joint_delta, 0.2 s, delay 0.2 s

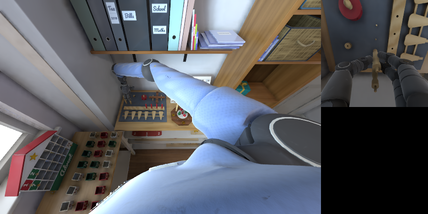R joints 76 -1 -111 31 -67 10 -29, 974 -23 108, -1 0 -100, -91 41 1, 8, tips 0 -16 177, 15 17 178, -15 13 179. Torso joints 933. Base. Head -23 53. Camera 128 -32 980, 55 -23 -80, -39 -92 0

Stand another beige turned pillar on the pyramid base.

R500500500499500500500492t500507497i500496499m500494498 B500500500 E501500
